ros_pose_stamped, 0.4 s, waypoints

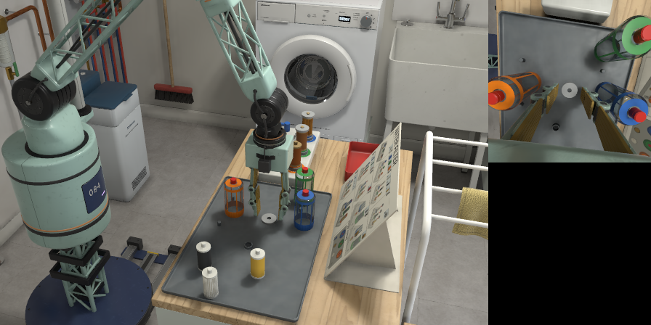R 736 -15 47, 1 0 -100, 100 -1 1, 62. Base. Camera 1035 -1215 1035, -25 79 -55, 96 29 -2
pose: {position: {x: 0.7362, y: -0.0152, z: 0.0473}, orientation: {x: 0.710, y: 0.704, z: 0.004, w: 0.002}}
gripper: {position: 0.0621}
base: {forward: 0.0000, left: 0.0000, turn_left: 0.000}

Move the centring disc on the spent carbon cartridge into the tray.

pose: {position: {x: 0.7446, y: 0.0895, z: 0.1737}, orientation: {x: 0.710, y: 0.704, z: 0.002, w: 0.000}}
base: {forward: 0.0001, left: 0.0001, turn_left: 0.000}
